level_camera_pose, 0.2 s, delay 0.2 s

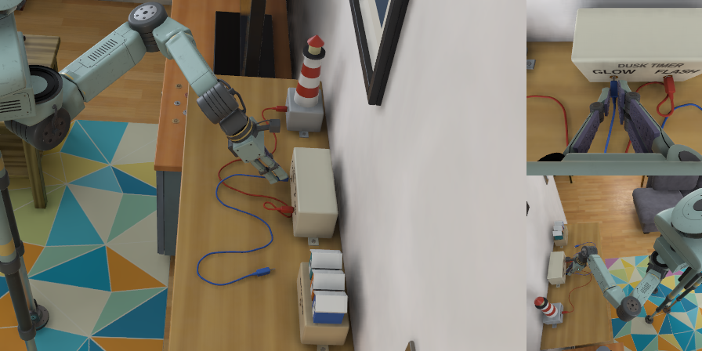R 144 1233 1221, 59 81 1, 1 0 -100, 12. Base. Camera 1287, 7 71 70, 100 -9 0
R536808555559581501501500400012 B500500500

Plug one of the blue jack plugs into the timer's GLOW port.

R538808555560580501501500400000
